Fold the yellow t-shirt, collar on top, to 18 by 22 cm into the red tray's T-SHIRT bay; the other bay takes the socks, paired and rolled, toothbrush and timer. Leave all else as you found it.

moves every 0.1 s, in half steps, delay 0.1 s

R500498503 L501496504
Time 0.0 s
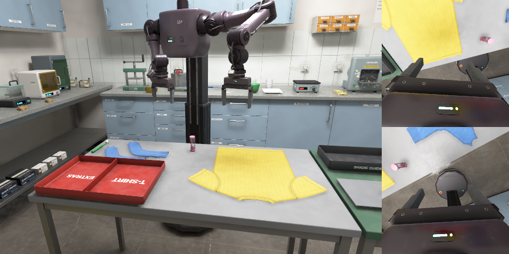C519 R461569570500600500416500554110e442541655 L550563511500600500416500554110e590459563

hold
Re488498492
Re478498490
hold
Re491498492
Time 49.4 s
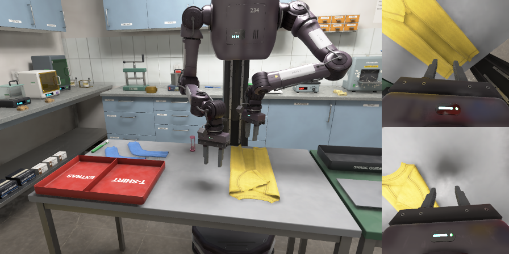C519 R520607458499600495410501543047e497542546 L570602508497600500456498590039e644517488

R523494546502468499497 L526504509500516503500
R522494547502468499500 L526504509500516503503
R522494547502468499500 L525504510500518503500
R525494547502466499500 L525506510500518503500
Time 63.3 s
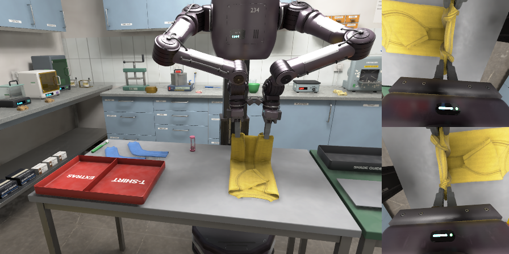C519 R549592489505600499482500402007e475498479 L578592483495600501518500598008e651497478

R487494445502500499500 L489494447
R487498445504500499500 L489498444502500499500
R489500447504500499500 L487500445504500499500
R490502445504500499500 L489502447504500499500
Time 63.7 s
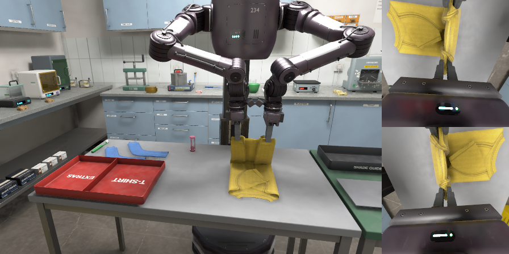C519 R546591476506600501482502402007e473495479 L576591470496600503518498598008e647496475

R489506447504500499500 L490504448504500499500
R490510451507500499500e511490491 L491508450507500499500
R491512452507500499500 L491512452507500499500
R491512452506500498500 L489514454507500499500
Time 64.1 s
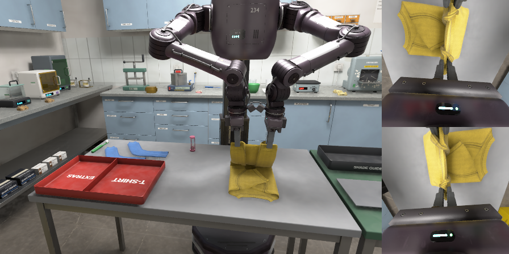C519 R544593464506600506482507402007e475494478 L573593458496600508518493598008e640495472

R491516455506500498500e516510497 L491516455507500499500
R492518460507500499500e523514496 L492518460507500499500
R491520465507500499500e528510492 L493520464506500498500
R493520467507500499500 L494520465506500498500
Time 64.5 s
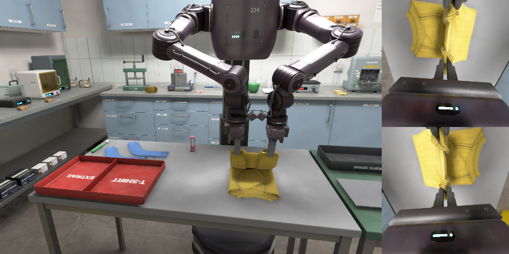C519 R542597454508599512482513403007e479495477 L571597448497599514518487597008e631497469

R494522468506500498500 L495522470506502500500
R495524473504500499500 L495522473504502499500
R495524475504500499500 L496524477504500499500
R496522480504500499500 L496524480504500499500
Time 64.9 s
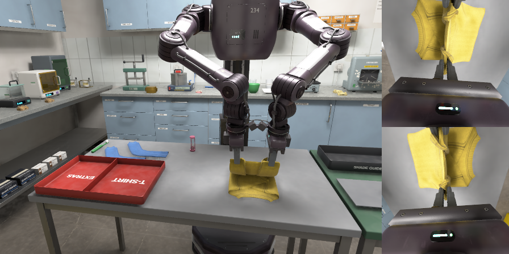C519 R541602447509598517482518403007e485497475 L570602441498598519519482597008e620498469

R496522483503500500500 L496524483504500499500
R495524485503500500500 L497522484
R497524490503500500500 L499524490502500499500
R498522491 L499522493502500499500
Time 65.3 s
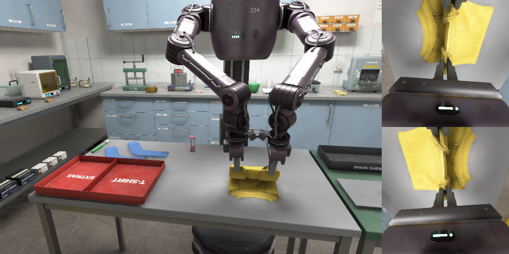C519 R540608442509598520482521404007e492500475 L569608436499598522519479596008e608501470

R499520493500500500500 L500522497502500499500
R499520496 L502522499e418516530
R499518498500500500500 L502518499e428516533
R499516498 L500512497e451516526
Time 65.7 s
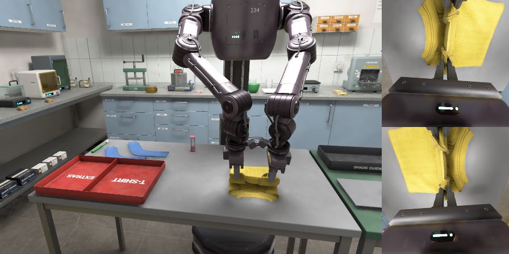C519 R539613440509597520482522404007e498502476 L569614434499597523519477596008e593504476

R500516500 L501510502e477512517
R501516502 L503510503e495506507
R501512502 L505508506e504504502
L506504508
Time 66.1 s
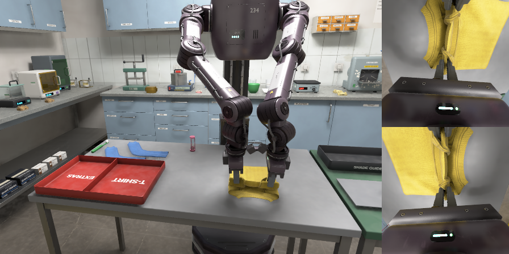C519 R539617440509597520482522404007e502505476 L568617433500597523519477596008e590506478

hold
hold
hold
hold
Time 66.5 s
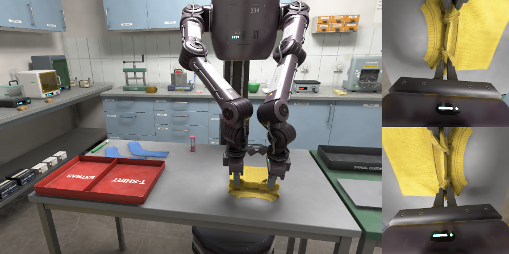C519 R539618439509597520482522404007e502505476 L568618433500597523519477596008e590506478

hold
R500498506
R498496507
hold
hold
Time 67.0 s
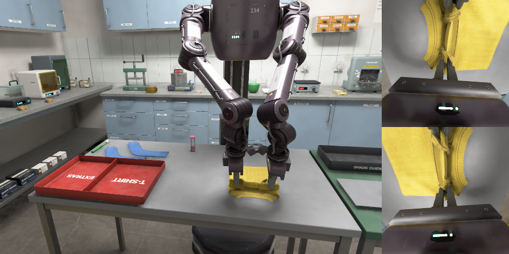C519 R539617440509597520482522404007e501505476 L568618433500597523519477596008e590506478

R501498504
hold
hold
hold
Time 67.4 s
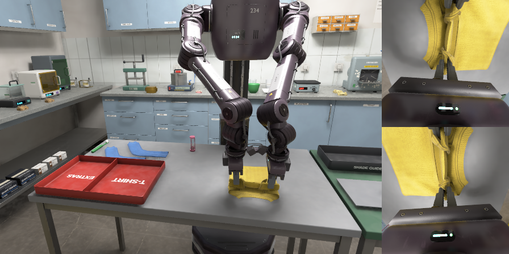C519 R539617440509597520482522404007e501505476 L568618433500597523519477596008e590506478

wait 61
R501498504500500500507 L504494507498500501507
R500498503 L504496507e512494492
R498496501496500501514 L504496505496500501514e520490486
R499496498493500501500 L504496505493500501500
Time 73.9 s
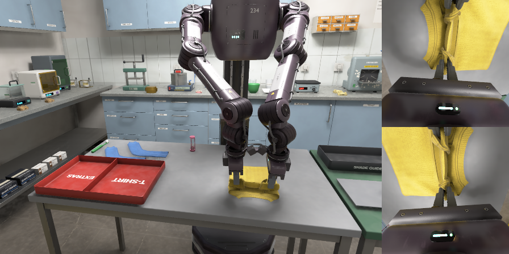C519 R539617439509598520482521404020e500504476 L568618433499598522519479596008e593505476

R499498496491500502507 L503494503491500502521
R499498496490500503500 L500494500490500503500
R500496494488500502508e492492497 L502492496488498502507
R499498493488500502500 L502494499488500502500
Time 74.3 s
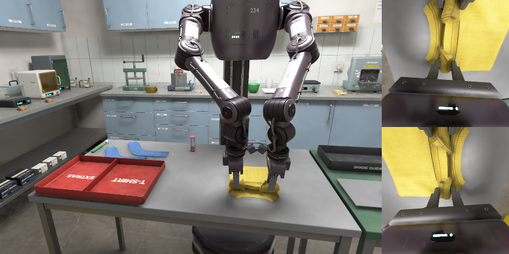C519 R539617438508599513482514403035e496503476 L568618432497599515519486597035e604502471

R498498494490500503507 L500494497490500503507
R497498497491500502500 L500496497491500502500
R499496498493500501507 L500496497491500502507
R499498498494502500500 L500496500493500501500
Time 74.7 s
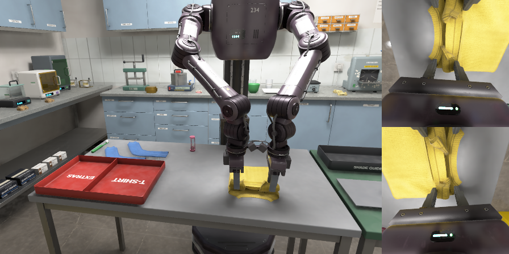C519 R539617436506600506482507402050e494502476 L568617431496600507519494598049e611501470

R500498500496500501500 L500498500496500501500
L500498503
R501498502
hold
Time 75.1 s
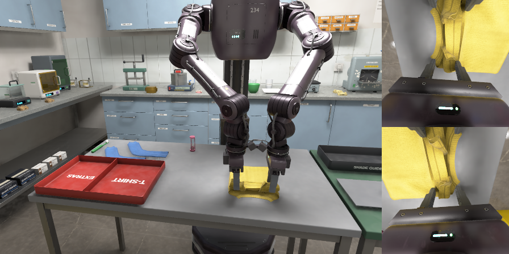C519 R539617436505600503482504402050e493502476 L568617430495600505519496598050e612500470

hold
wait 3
L502496506
hold
hold
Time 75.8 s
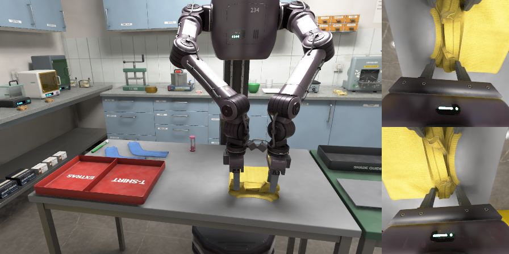C519 R539617436505600503482504402050e493502476 L568617431495600505519496598050e613500470

hold
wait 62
R498498501497502500500 L500498500497500500500
R497498497494502500500 L499500496496498501500
R498500494493500501500 L499500493493498501500
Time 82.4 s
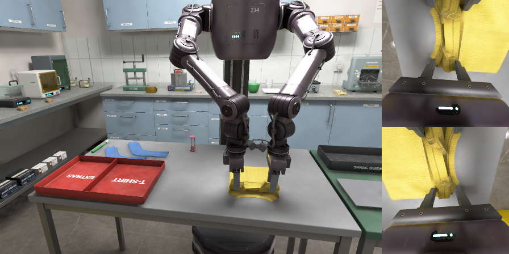C519 R539617435506600502481503402050e492502476 L568617430495600503519498598050e613500470

R498500491491500502500 L499500490491500502500
R498500491490500501500 L498500488491500502500
R497498490488500502500 L498502488490500501503
R495498488490500503500 L497502487490500501500
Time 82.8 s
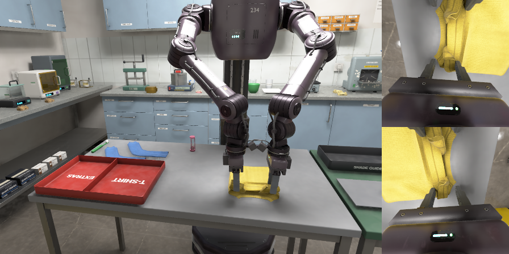C519 R538618433505600495481496402050e491502477 L568617427494600497518504598050e614500470

R497498487491500502500 L498500488491500502500
R497500484493502501500 L498498486491500502500
R497500484493502501500 L498498486491500502500
R497498484490500501500 L499498483491498502500
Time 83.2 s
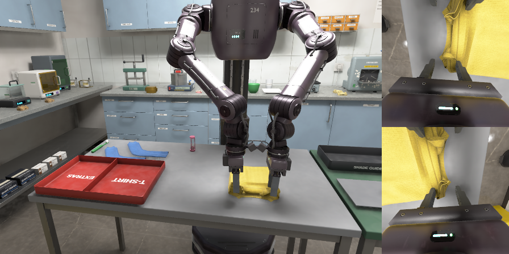C519 R537618429503599489480490402050e491502477 L567618423493599490518511598053e615501470

R496498483491500502500 L497500481493498501500
R494498481493500501500 L496498480493500501500
R496498480493500501500 L496498483493502501500
R496498480491500502500 L497498481493500501500
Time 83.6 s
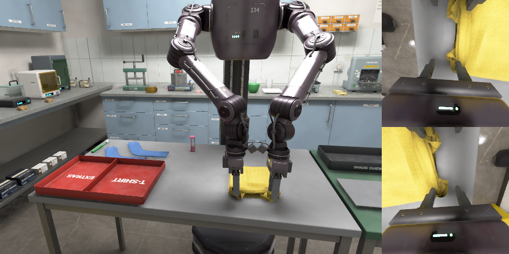C519 R536618425502598483481484403050e491503477 L566618419492599485518516597053e613501470

R499498483493500501500 L496498483491500502500
R498498486496500501500 L498498486
R497498487496500501500 L499498490496500501500
R498498491496500501500 L498496491496500501500
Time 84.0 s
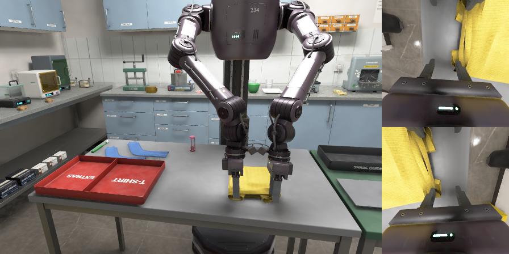C519 R536618421501598479481479404050e492503477 L565618415491598481518521596053e612502470

R497498497 L500496494
R500490500 L500490500
R498482501 L501482504
R500472503 L503470503
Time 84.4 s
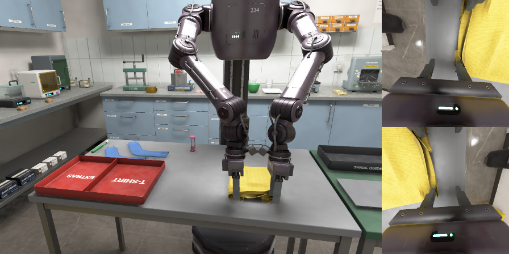C519 R535617419501597477481478404050e491502476 L565617413491597479518522596053e613501470

R500464503 L501464504
R500464503e489478491 L500466503
R501472504 L503472503
R501478507 L501478507
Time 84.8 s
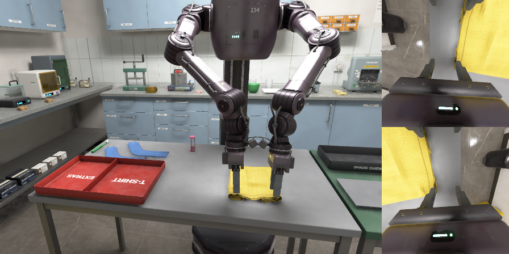C519 R535610419501597477481477404050e488498475 L565610413491597479517523596053e618497468

R501484510 L503484513
R504488520 L504488520
R506488529 L505486527
R507488536 L507486536
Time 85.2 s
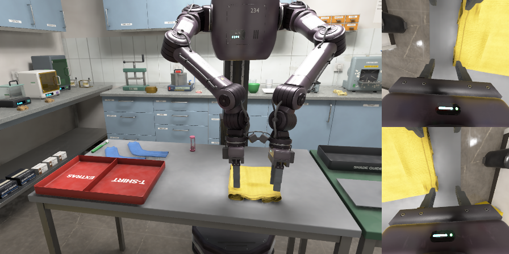C519 R536607422501597477481478404050e484496475 L566607416491597479517522596053e622495467

R507488542 L509490542
R509490548 L509492548
R509490550 L509490550
R509492553e487496503 L511490553
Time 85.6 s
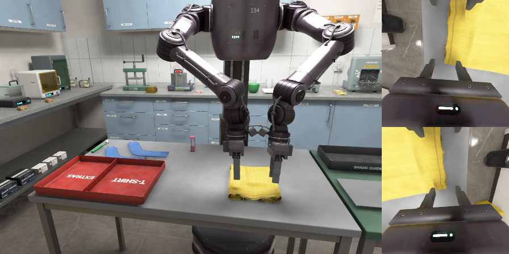C519 R538605431501597477481477404050e480496476 L567605425491597479517523596053e630493468

R510492555 L511492556
R511492556 L511492556
R510492555 L510492555
R510494552 L509494553e520496504
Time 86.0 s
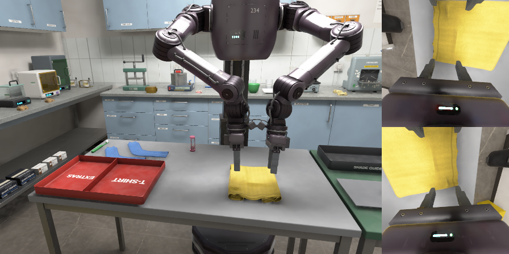C519 R540603443501597477481477404050e477496478 L570603437491597479517523596053e637493470

R512494551 L510496552e517496504
R509494548 L508494546
R508496543 L507494542500500500497
R506498537 L508496538
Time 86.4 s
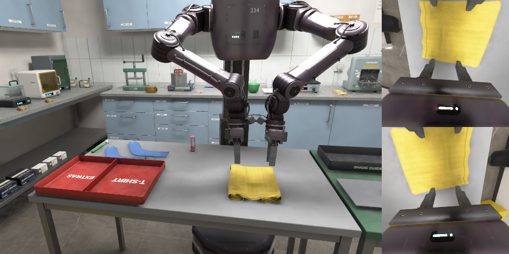C519 R542602453501597477481477404050e476497479 L571602448491597479517523596053e641492471

R505496530 L506498532
R503496521 L503498521
R503498513 L502498514
R501500507
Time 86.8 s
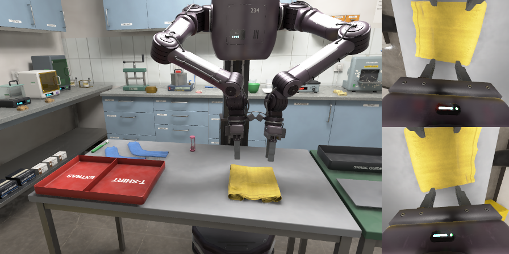C519 R543601459501597477481478404050e475498479 L573601453491597479517523596050e643493472

hold
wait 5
L498500501
R500498500
hold
